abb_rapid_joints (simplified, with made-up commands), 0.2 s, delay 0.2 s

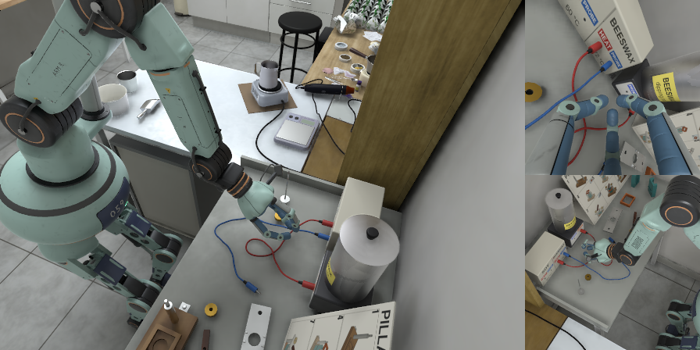R joints -2 30 128 13 -40 56, 548 -14 88, 79 -11 -60, 17 -90 40, 15, tips 0 -16 147, 13 8 147, -13 8 147. Torso joints 253. Base. Camera 563 -449 745, -14 66 -74, 97 24 4
MoveAbsJ [-2.2,29.6,127.9,13.2,-40.0,55.9], v10, fine, tool0;
g_MoveTo 14.7;
Set_thumb [0.0,-15.6,147.0];
Set_index [13.0,7.6,146.8];
Set_middle [-13.4,7.7,147.1];
Set_torso [253.1];
Set_base [0.0,0.0,0.0];

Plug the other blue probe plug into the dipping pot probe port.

MoveAbsJ [6.1,26.1,138.0,7.3,-43.8,60.1], v300, fine, tool0;
g_MoveTo 14.8;
Set_thumb [0.0,-15.6,147.2];
Set_index [12.5,7.1,146.6];
Set_middle [-13.6,8.0,146.9];
Set_base [0.1,0.0,0.0];
